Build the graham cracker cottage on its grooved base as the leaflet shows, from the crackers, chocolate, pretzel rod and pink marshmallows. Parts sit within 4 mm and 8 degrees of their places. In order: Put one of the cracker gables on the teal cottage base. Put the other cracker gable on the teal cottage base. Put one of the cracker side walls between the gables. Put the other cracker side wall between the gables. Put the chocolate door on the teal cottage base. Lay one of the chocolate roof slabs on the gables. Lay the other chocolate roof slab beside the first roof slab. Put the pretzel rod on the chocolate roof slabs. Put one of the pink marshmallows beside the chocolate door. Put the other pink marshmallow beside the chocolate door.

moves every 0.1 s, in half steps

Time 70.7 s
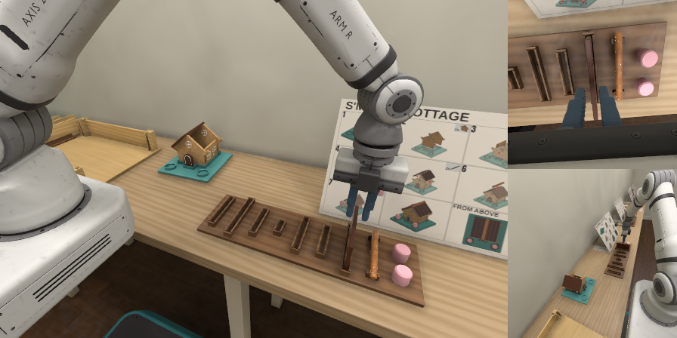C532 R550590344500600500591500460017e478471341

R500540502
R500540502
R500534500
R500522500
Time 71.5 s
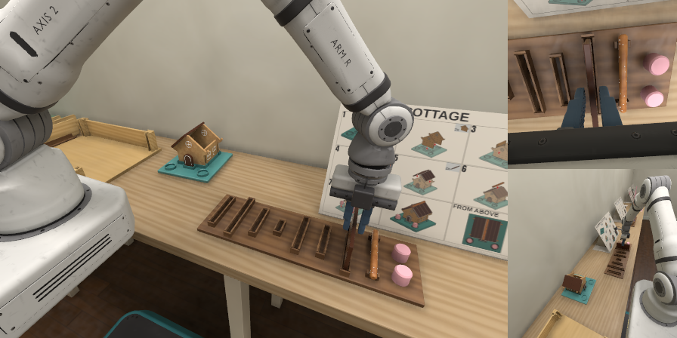C532 R550598344501600500591499460017e482475341

hold
hold
R500498500500498500497
hold
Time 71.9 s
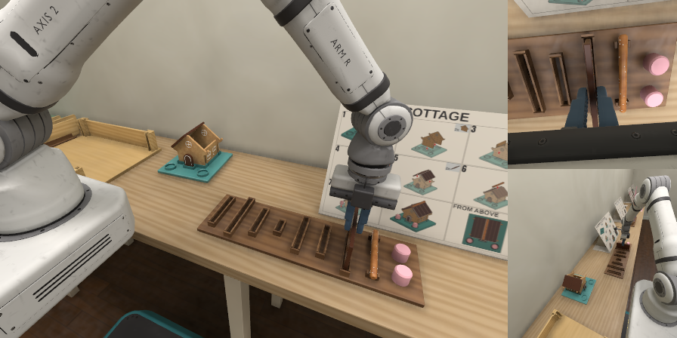C532 R550598344501600499592499460012e482475341

R500498500500500500497
hold
R500500498500500500497
hold
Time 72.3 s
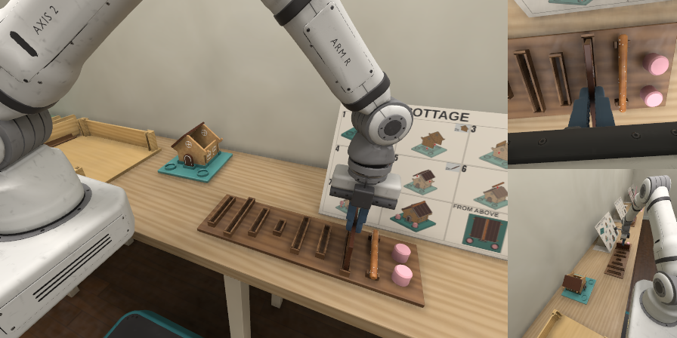C532 R551598344501600499592499460006e482475341

hold
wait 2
R500494500
R498486500
R498466501
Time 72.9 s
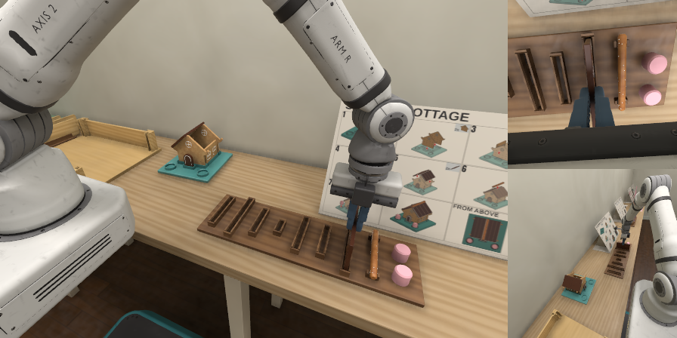C532 R550596344501600499592499460006e481474341

R495450505500500498500
R483438516499500496500
R471438532498500493500
R454446550496500491500
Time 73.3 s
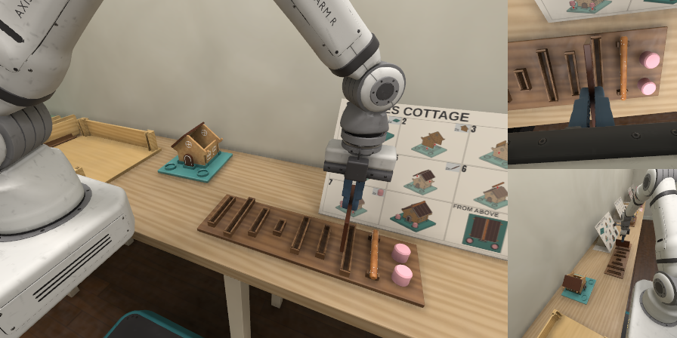C532 R547584348505600498592495460006e474466343

R441460563497498489500
R430472573495498488500
R426478578493498486500
R423484582493500486500
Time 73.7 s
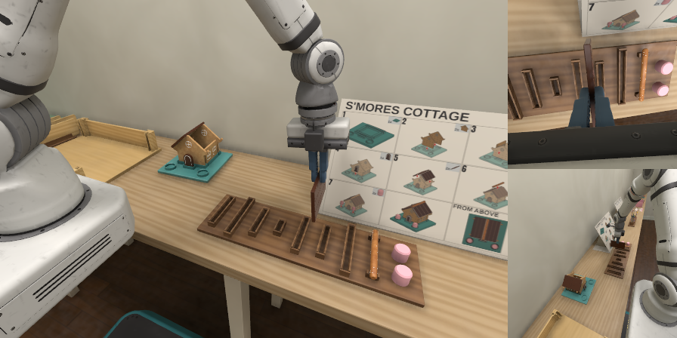C532 R533579363514599494591485462006e461456350

R423486582496500484500
R424488580495498486500
R424492580495498486500
R424494580493498486500
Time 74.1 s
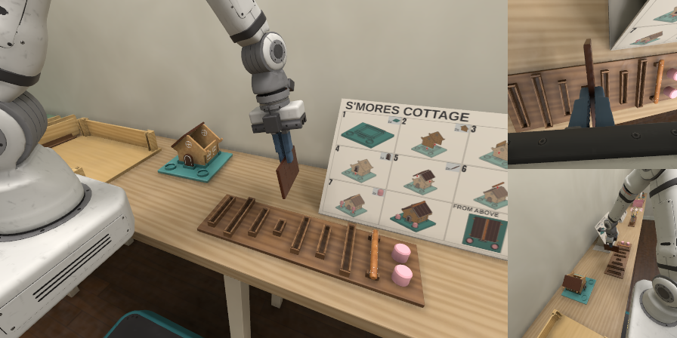C532 R517577380525596491589474463006e449450358

R423494582494498484500
R423494582496498484500
R423496582496500484500
R424496580495500486500
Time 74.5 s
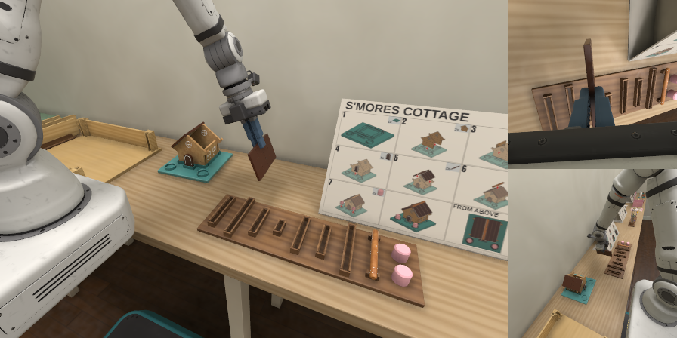C532 R502576396536593487586462466006e439447366

R423496582495500486500
R423494582495500486500
R423494582496498484500
R424494580494498484500
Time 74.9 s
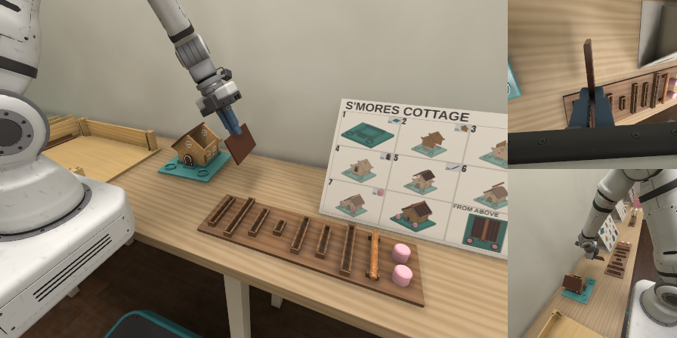C532 R486575413545588484582452468006e430447375

R424496580493498486500
R423496582495498486500
R423494582495498486500
R424494580496500484500
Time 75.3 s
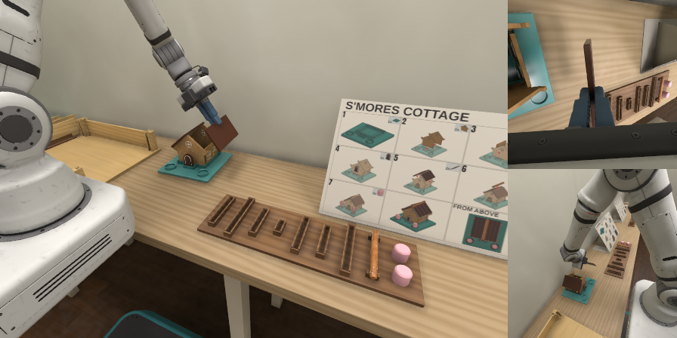C532 R471573430554582481576442471006e421451386

R427498576495500486500
R438506567495498488500
R449512553496498491500
R469518533498500493500
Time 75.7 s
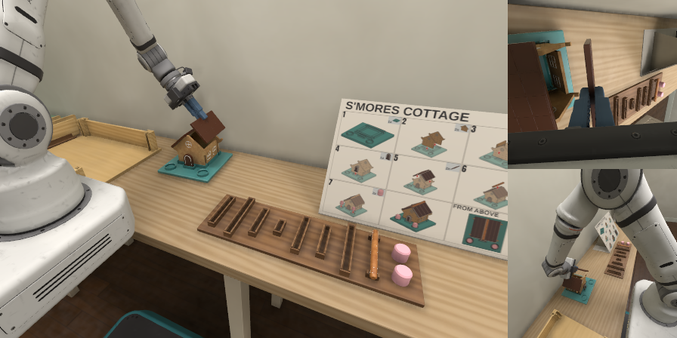C532 R459575442561576478571435474006e413456397

R483518518
R494514507
R498506501500498500500
R500502500
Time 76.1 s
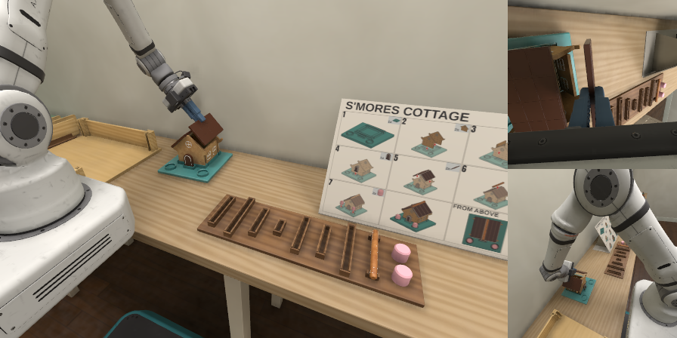C532 R457578444562575478571434474006e412459401

hold
hold
R496502501
R493506502499500498500
R493516504
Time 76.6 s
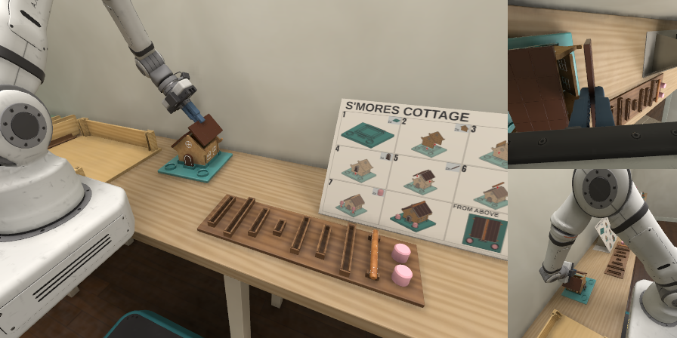C532 R456579444563575478570434475006e412459401

R493526504
R495528503
R498522501
R500514500
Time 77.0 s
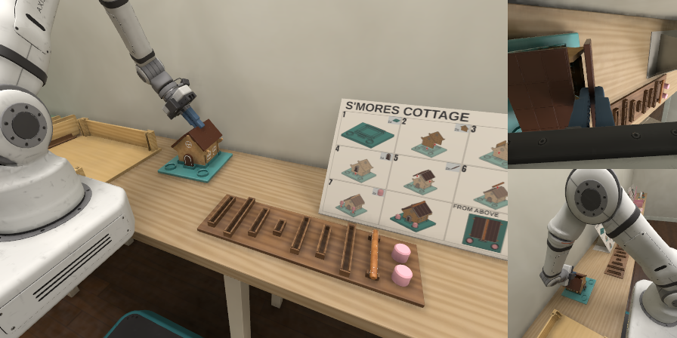C532 R456584445563575478570434475006e412463405

hold
R500502498
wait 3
R500498500500502500507
hold
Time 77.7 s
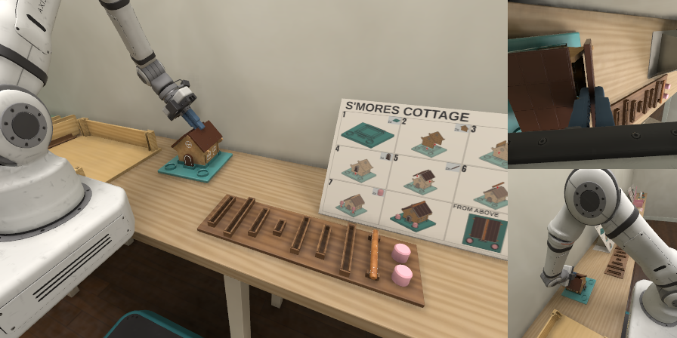C532 R456584445562575478570434475006e412463406

hold
hold
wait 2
R498498500
R496496501
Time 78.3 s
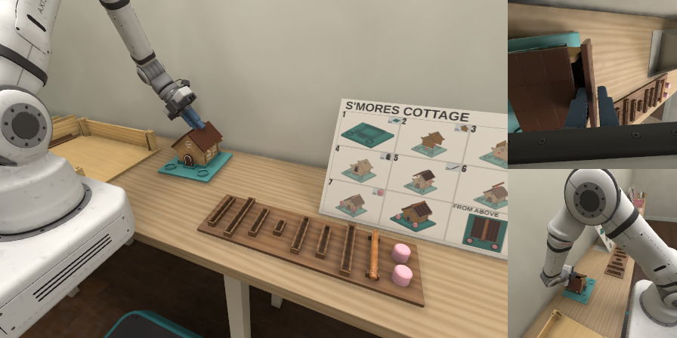C532 R456584445562575477570434474013e412463406

R493492502
R489486503
R483478504
R481470503
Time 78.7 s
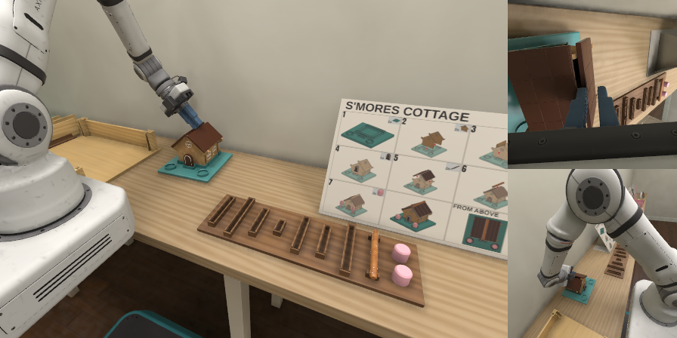C532 R453581446562575477570434474013e410462404

R489470493501500502500
R507474479502500507510
R534488457502500509500
R556500442503500511500
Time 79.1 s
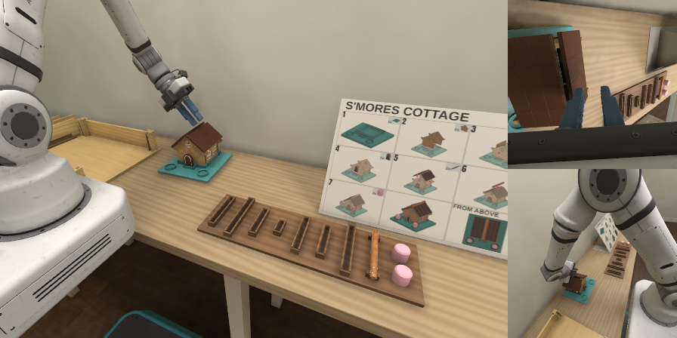C532 R456577440559578478573437473023e411457398

R571510431505502512500
R579512425505502514500
R579512423505502514500
R579512423505500514500
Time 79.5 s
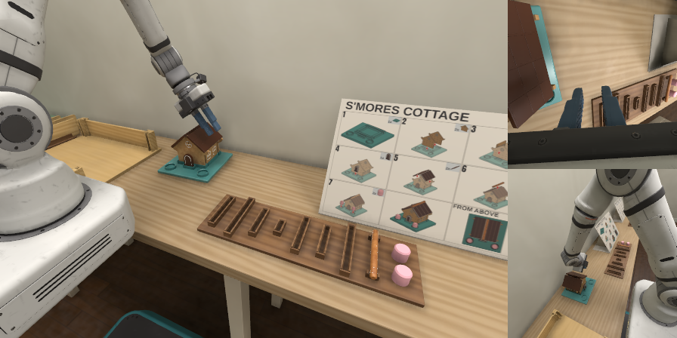C532 R472579425551584481579446470023e421453389

R579514425505500514500
R579514425505502514500
R581514424505502512500
R581512424505502512500
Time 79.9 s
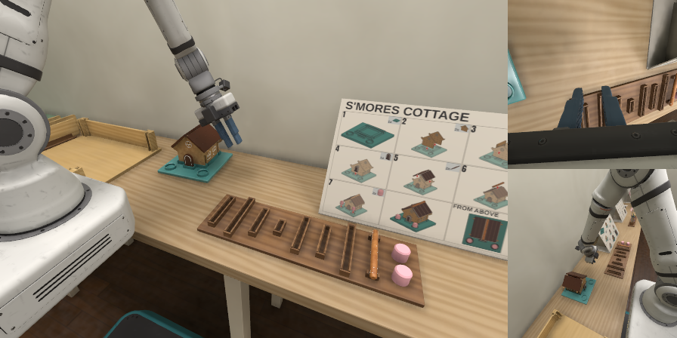C532 R488582410543589484583454468023e432451381

R579514423505500514500
R579512425505500514500
R579514425505500512500
R579512425505502512500
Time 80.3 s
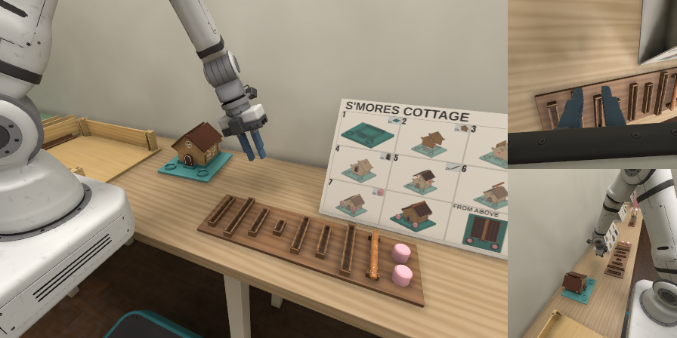C532 R504585394534593488587464466023e443451372

R579512425505502514500
R581512424505502514500
R581512424505500514500
R579512425503500513500
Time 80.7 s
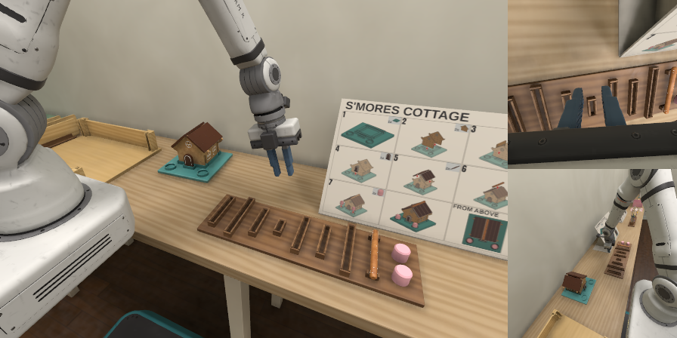C532 R520588379524597491590474464023e455455363

R579514425503500513500
R579516425505500512500
R581518426505500512500
R579520425505500514500
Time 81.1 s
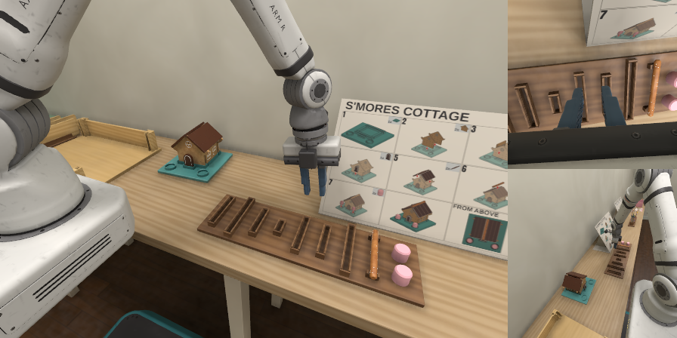C532 R536591363515599494591484463023e467461354

R578522427505500514500
R578524427505502512500
R576526427503502511500
R574528430503500511500
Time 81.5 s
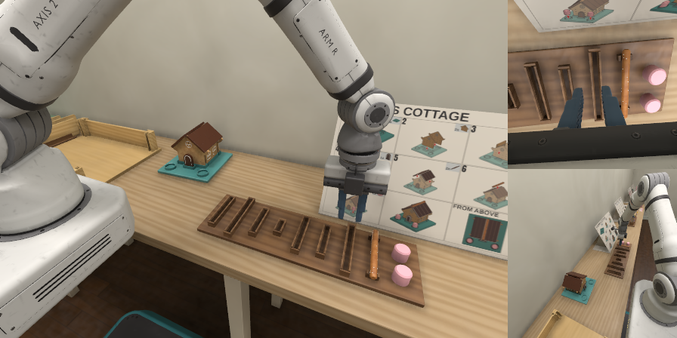C532 R552597348506600497592494461023e479472345

R565530438503500511500
R552532449504500509500
R535532468
R519528482
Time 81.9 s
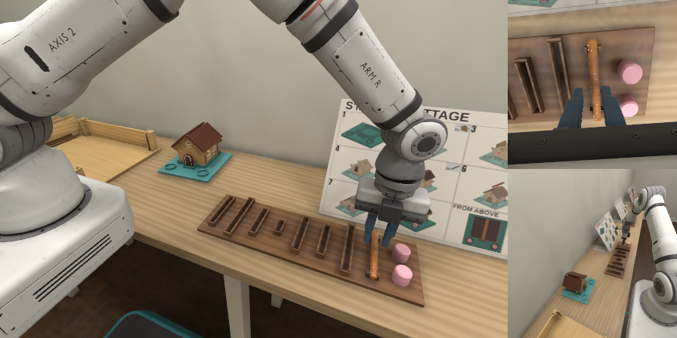C532 R562603339500600500592500462023e489485339

R508516494500502500500
R502506499
hold
hold
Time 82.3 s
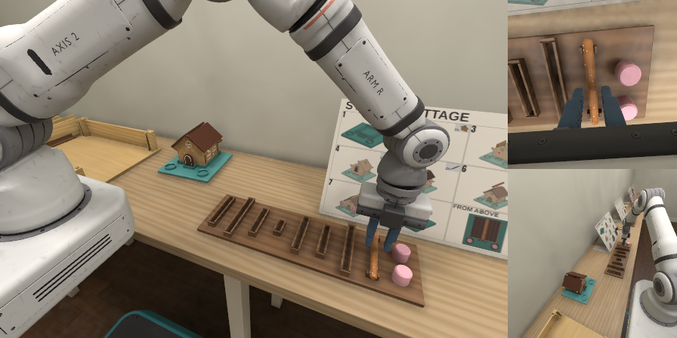C532 R562605339500600500592500461023e490487339

R500500500
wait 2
R500506500
R500512500
R500520500
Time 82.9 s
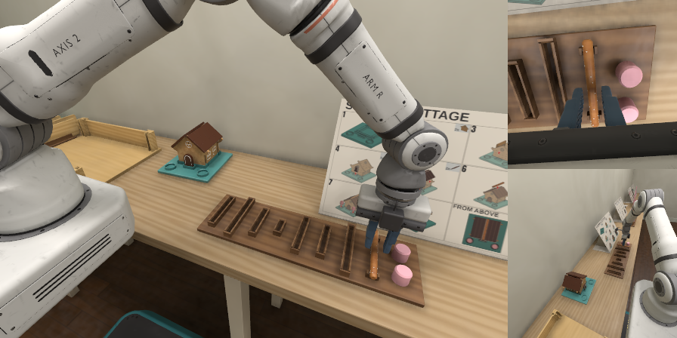C532 R562606339500600500592500461023e490488339

R500524500
R498522500
R500514500
R500506500
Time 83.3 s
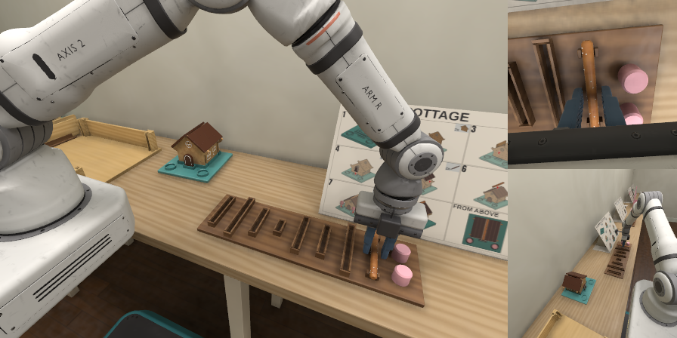C532 R562610339500600500592500461023e492490339

hold
R500500500500500500497
R500500500500500500496
hold
R500500500500500500497
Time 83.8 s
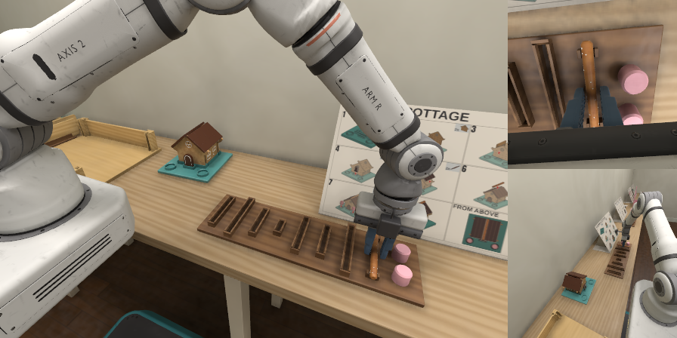C532 R562610339500600500592500461019e492490339

hold
R500498500500500500497
hold
R500498500500500500497
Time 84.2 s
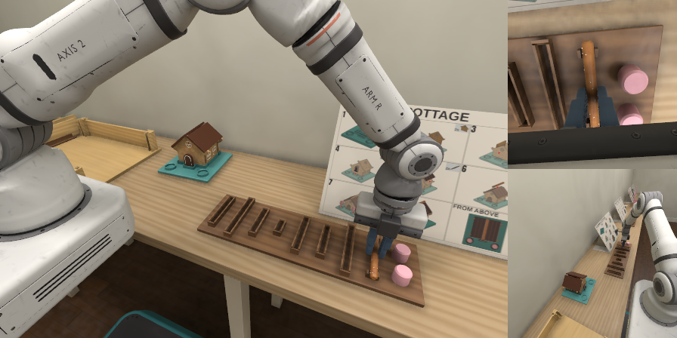C532 R562610339500600500592500461013e492490339

hold
hold
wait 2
R500494500
R498486501
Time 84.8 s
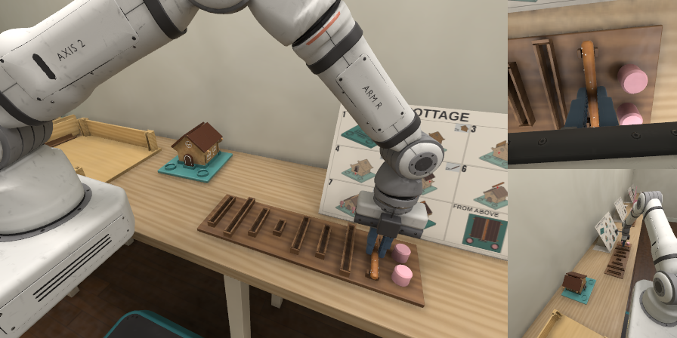C532 R562610339500600500592500461012e492490339

R492472506
R484462514
R470452529
R454450544
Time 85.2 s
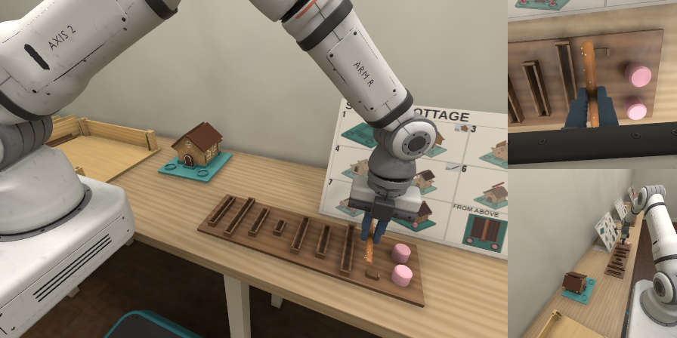C532 R558602343500600500592500461012e488484340

R437454560500498500500
R426462570
R421468575
R419470576
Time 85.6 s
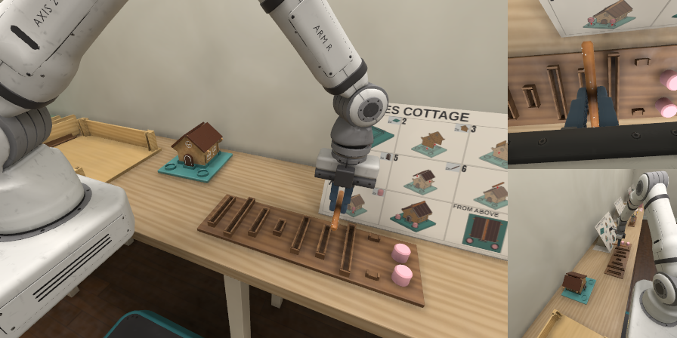C532 R543594357500600499592500461012e478471347

R419472576
R419472576502498500500
R419476576
R418478578
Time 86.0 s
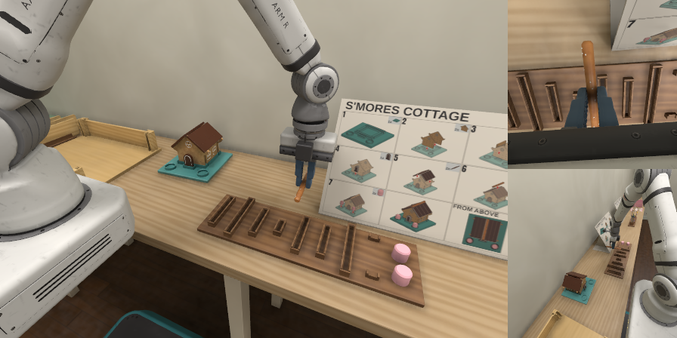C532 R527589373501600500593499462012e467462355

R418482578500498502500
R418482578
R418482578
R418482578
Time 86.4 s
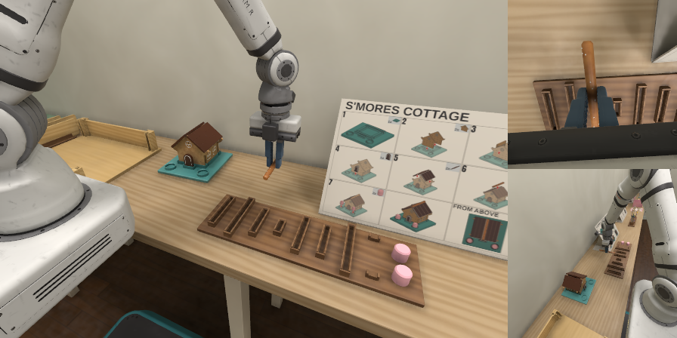C532 R510585389500600499593500463012e457456362

R416482578
R418482578502498500500
R418480578
R418482578
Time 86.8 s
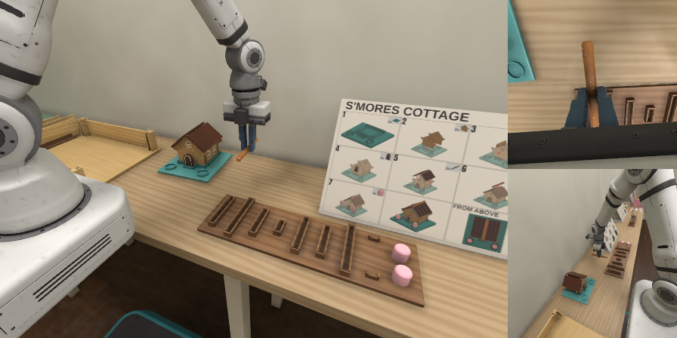C532 R494581405501600500593499464012e446451369

R418482578500498502500
R418482578
R418480578
R418480578
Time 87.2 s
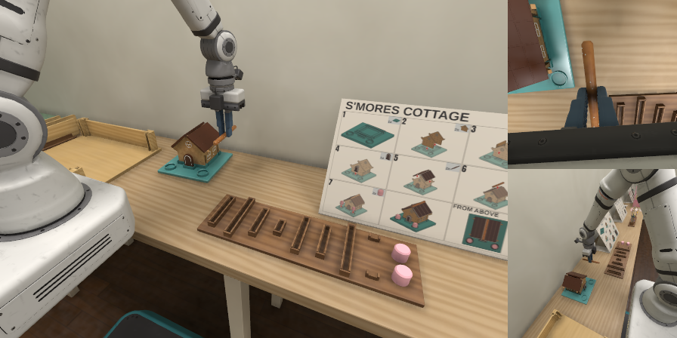C532 R477578421500600499593499465012e436449374

R418482578502498500500
R420482579
R421484577
R422486573
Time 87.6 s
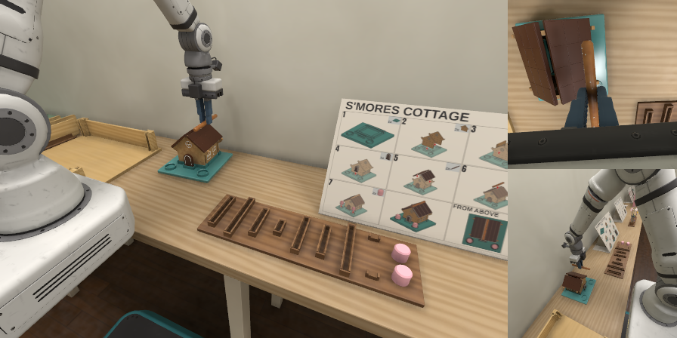C532 R460574437501600500594499465012e428449379

R432496565
R448504551501498502500
R467512533
R483516518
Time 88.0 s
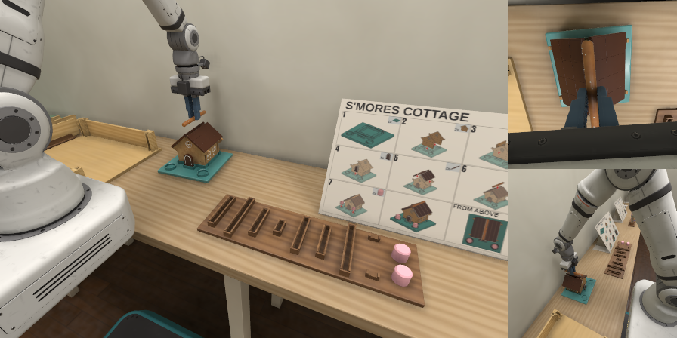C532 R451575446500600500594500466012e424450385

R492512506500500500500
R498508501
R500502500
hold
hold
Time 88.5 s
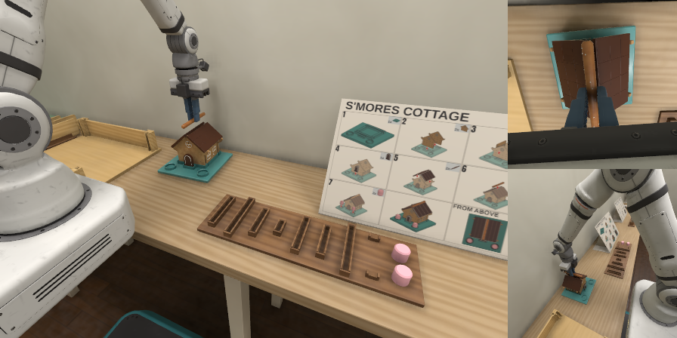C532 R450577446500600500594500466012e424451387

R502504500
R502510500
R504518501
R504522499
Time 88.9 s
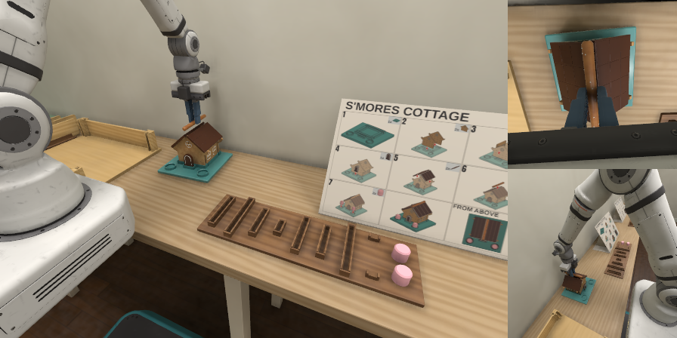C532 R451579447500600500594500466012e425452388

R502522499
R500518500
R500510500
R500506500
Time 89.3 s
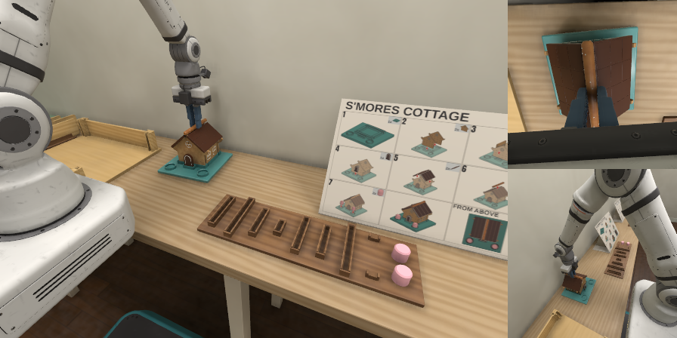C532 R451583447500600500594500466012e426454390

hold
hold
hold
R500498500500500500509
hold
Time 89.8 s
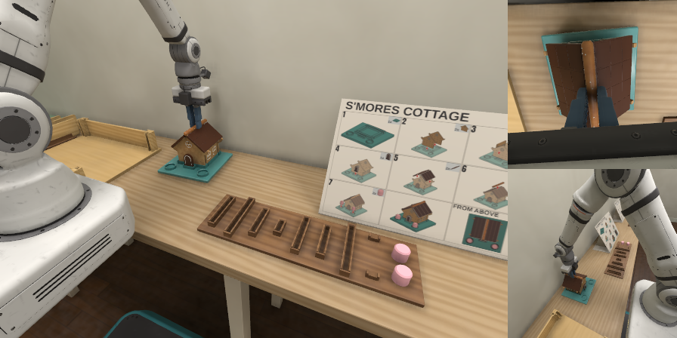C532 R451583446500600500594500466015e426454390

R500500500
hold
hold
hold
R500490498
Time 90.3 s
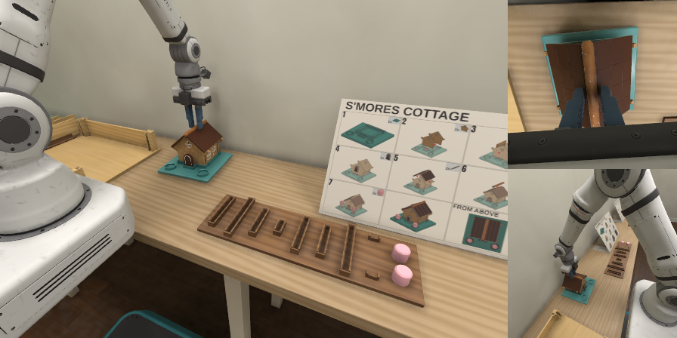C532 R451583447500600500594500466021e426454390

R503480495
R514468485
R528466472500498500519
R547470452
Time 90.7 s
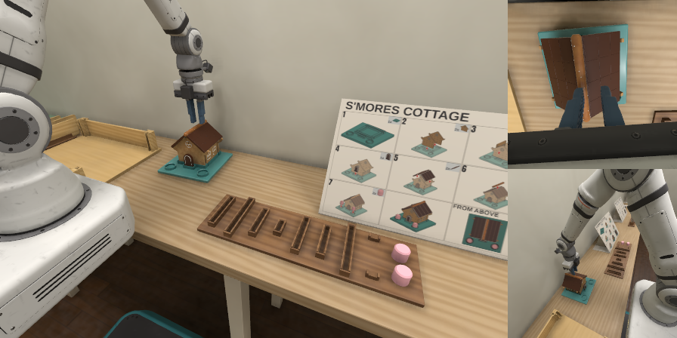C532 R455577443500600500594500467025e426451386

R564478436500498500500
R576486422500496500500
R581492417
R583496416500496500500
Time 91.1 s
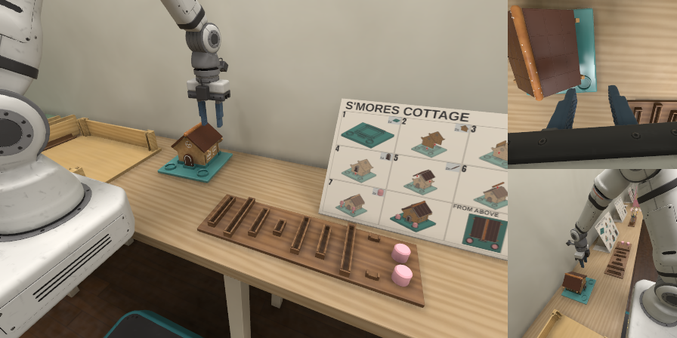C532 R470574427499600500595501469040e430448376

R584498414500496500500
R584504414499496498500
R583510416499496498500
R583516416498494500500
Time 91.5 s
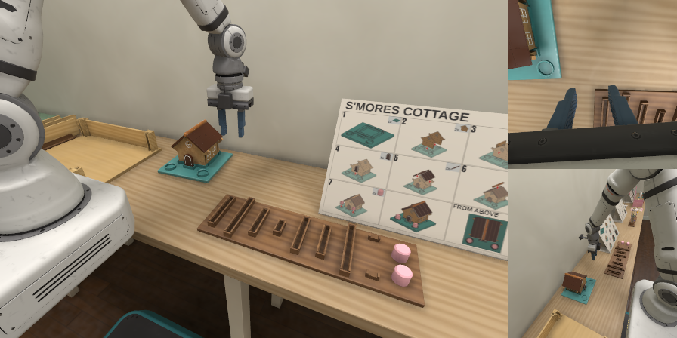C532 R487575410500600501596501472040e437448369

R583520416
R583522416500496498500
R583524418500496498500
R583524416499496498500
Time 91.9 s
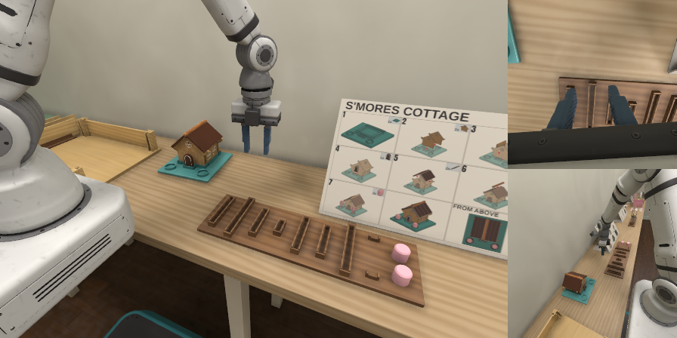C532 R503580393499600501597501475040e448451363

R585524416498496500500
R583522416498496500500
R583522416500496498500
R583522418500496498500
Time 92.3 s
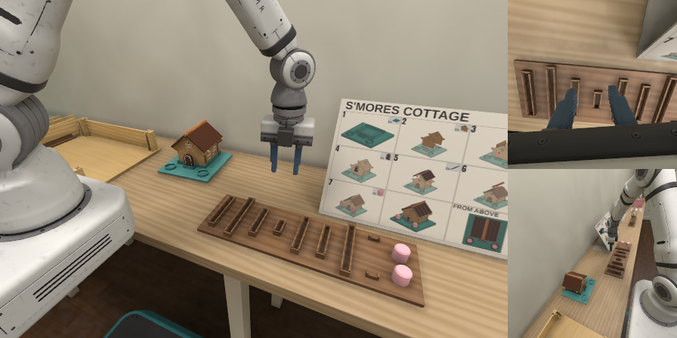C532 R520584375500600501597501477040e459456357

R583522418499496498500
R583522418498496500500
R583522416498496500500
R583524416500496498500
